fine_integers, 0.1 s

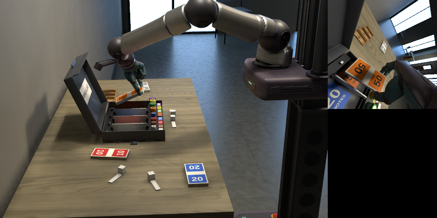R 551 -112 106, -38 0 -92, -1 -100 1, 52, tips 15 13 124, 24 80 125, 6 80 125, -10 43 56, -22 42 51. Base. Camera 529 1523 671, -4 -93 -37, -100 5 -1
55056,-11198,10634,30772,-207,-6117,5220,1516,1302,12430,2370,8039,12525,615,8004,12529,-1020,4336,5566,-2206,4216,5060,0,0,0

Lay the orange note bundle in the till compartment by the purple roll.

55169,-11033,10457,30789,-125,-6085,3748,1709,4299,11805,2259,6611,12330,616,6482,12101,-1033,4364,5552,-2168,4216,5055,-16,11,-1
